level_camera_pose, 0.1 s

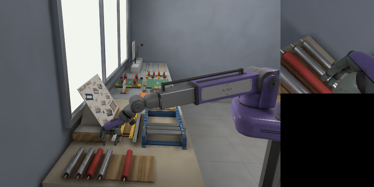R -139 516 884, -8 100 1, -100 -8 -4, 36, tips 15 22 122, 24 73 123, 6 73 123, -8 31 78, -18 32 70. Base. Camera 633, 0 29 96, 100 -1 0
R465629471492600501400492496036t500500500i500500500m500500500r500500500l500500500 B500500500

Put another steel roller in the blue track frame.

R460637465490600501401490507036r500500499
